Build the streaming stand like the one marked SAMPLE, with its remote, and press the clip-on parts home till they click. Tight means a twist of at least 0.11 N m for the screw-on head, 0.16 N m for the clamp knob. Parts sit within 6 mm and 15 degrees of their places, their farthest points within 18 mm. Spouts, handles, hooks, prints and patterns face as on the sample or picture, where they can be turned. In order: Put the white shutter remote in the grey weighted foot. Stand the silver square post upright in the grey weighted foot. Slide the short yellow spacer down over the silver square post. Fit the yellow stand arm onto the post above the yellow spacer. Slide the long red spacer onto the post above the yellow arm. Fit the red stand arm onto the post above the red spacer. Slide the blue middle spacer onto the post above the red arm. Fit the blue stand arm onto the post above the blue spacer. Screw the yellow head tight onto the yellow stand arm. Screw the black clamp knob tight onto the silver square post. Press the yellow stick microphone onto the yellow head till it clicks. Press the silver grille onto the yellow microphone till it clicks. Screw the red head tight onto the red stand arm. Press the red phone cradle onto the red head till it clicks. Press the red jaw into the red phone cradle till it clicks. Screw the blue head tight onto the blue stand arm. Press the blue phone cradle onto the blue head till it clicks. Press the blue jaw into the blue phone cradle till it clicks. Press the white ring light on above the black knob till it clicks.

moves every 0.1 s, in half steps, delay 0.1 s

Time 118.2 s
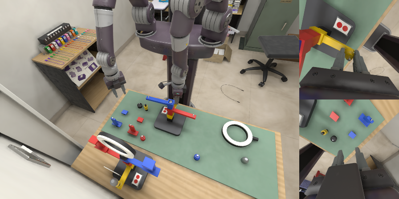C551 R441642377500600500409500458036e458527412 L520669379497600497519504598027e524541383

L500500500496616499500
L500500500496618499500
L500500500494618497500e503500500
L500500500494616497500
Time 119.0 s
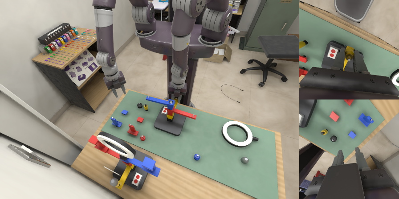C551 R441642377500600500409500458036e458527412 L520669379497600498596502471027e526541384

L499500499496616499500
L499500499494616497500
L499500499494616497500
L500500497496618499500
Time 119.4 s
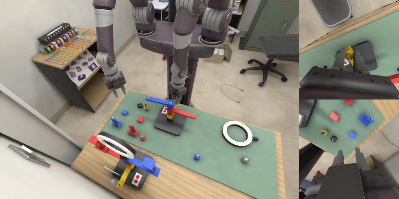C551 R441642377500600500409500458036e458527412 L520668379497600498542499409027e529541388

L500502497497618497500
L499502499496616496500
L499502499496616496500
L500502500496616496500
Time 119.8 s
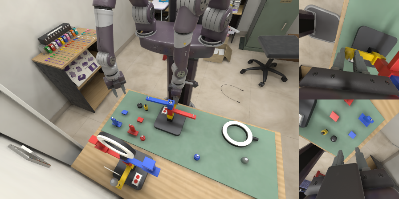C551 R441642377500600500409500458036e458527412 L520668379497600497461496408027e530542388

L500502500496616496500
L500502500496616496500
L500500500496616496500
L500500500496616496500
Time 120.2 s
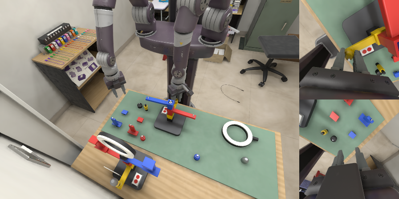C551 R441642377500600500409500458036e458527412 L520669379497600497409496458027e530542389

L500500500496608496500
L500500500497592497500
L500500500499556499500
hold
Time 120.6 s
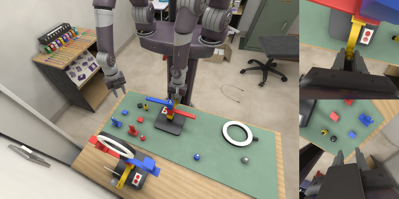C551 R441642377500600500409500458036e458527412 L520669379497600497409499542027e530542389

L500500500500504500500
hold
hold
L501498501500500500500
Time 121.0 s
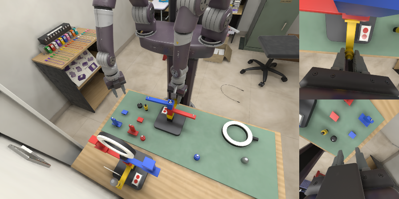C551 R441642377500600500409500458036e458527412 L520669379497600497414499551027e530542388

hold
hold
hold
L500500500499480501512
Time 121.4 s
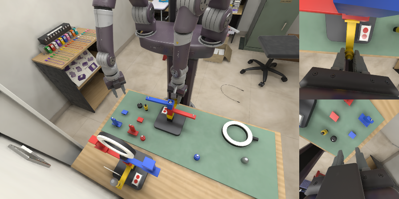C551 R441642377500600500409500458036e458527412 L520669379497600497414499551027e530542388

L500500500500456503500
L501500501503426503500
L503500503504402504500
L503500503504388504500
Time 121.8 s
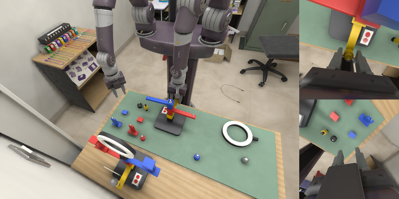C551 R441642377500600500409500458036e458527412 L519669379497600497403498524039e530542389

L501498501504386504500
L503498503504386504500
L501498501504386504500
L501500501504386504500
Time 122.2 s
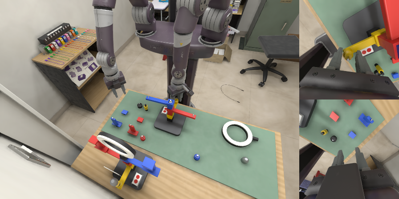C551 R441642377500600500409500458036e458527412 L520669379497600497416496446039e530542388

L502500504504386504500
L502500504504386504500
L500498503504386504500
L501498501504388504500
